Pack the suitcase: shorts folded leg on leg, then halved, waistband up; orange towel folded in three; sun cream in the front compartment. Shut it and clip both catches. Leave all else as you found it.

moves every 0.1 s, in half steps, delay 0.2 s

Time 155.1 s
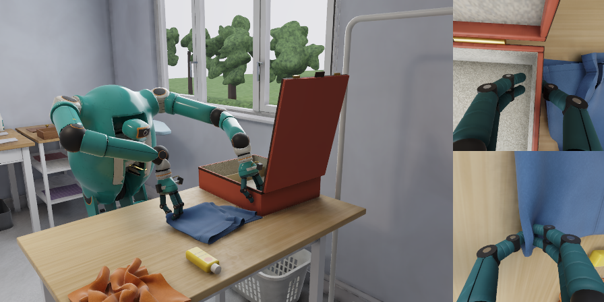C515 R447650576520597485577475442004t500490644i512513646m488512645e370571558 L524645603523593472421501438015t500522646i512490647m488490647e490576690

Lt500498499i500501499m500501499
Lt500491497i500504497m500504497
Lt500482493i500510494m500510494
Lt500474488i500517491m500517491
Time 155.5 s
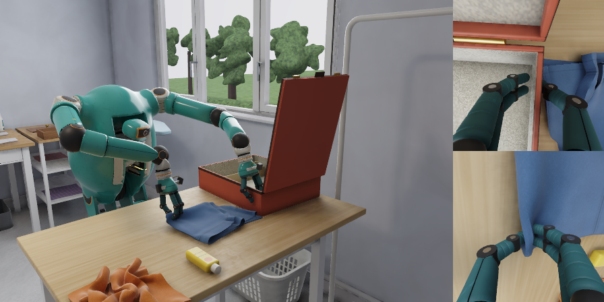C515 R446650576520597485577475441004t500490644i512513646m488512645e370571558 L524645603523593472421501439009t500520645i512494646m488494646e490576690

L504498503t500475487i500515492m500515492
Lt500475488i500515493m500514493
hold
Lm500514493
R497500499 Li500515492
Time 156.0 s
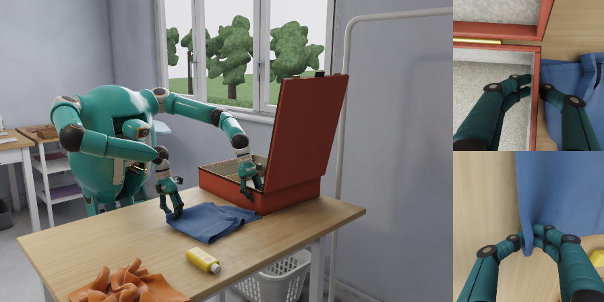C515 R446650575520597485577475441004t500490644i512513646m488512645e370571558 L524645602523593472421501439000t500516644i512499644m488499644e490577690

Lt500476487
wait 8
L505494504
L505492504
L506488503
L507486505
L507482505
L507480505
L507480505
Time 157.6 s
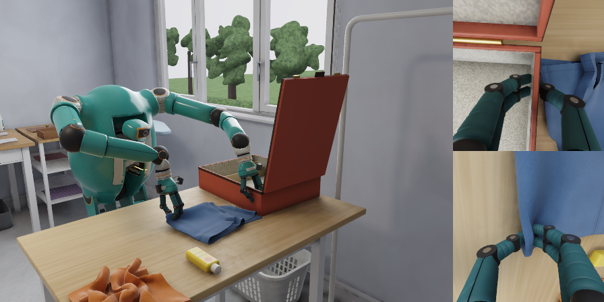C515 R447650575520597485577475441004t500490644i512513646m488512645e369571557 L524645602523593472421501439000t500516644i512499644m488499644e490576690

L507482505
L507482505
L507480505
L507480505
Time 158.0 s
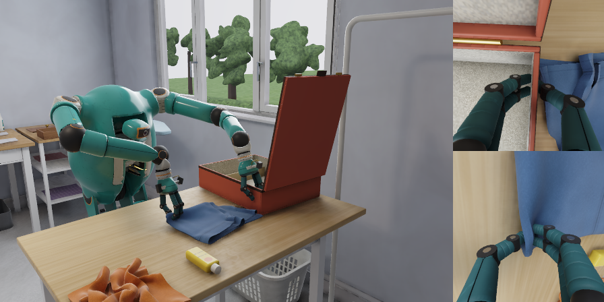C515 R447650575520597485577475441004t500490644i512513646m488512645e369571557 L524643603523593472421501439000t500516644i512499644m488499644e490575690

L507482505
hold
hold
hold
